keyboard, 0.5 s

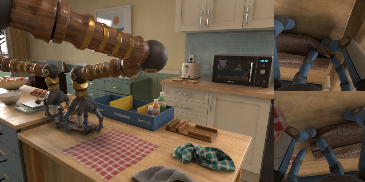R -269 415 941, 0 100 8, -1 -8 100, 6, tips 0 -24 181, 85 0 179, 0 2 170, -69 0 179. L -442 417 1072, 8 100 2, -96 9 -25, 18, tips 0 20 179, 85 0 179, 0 -18 178, -58 2 178. Base. Camera 437, 0 23 97, 100 0 0

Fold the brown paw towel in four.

R> x6 middle 0 -4 -2 L> z2 ring -6 -8 3
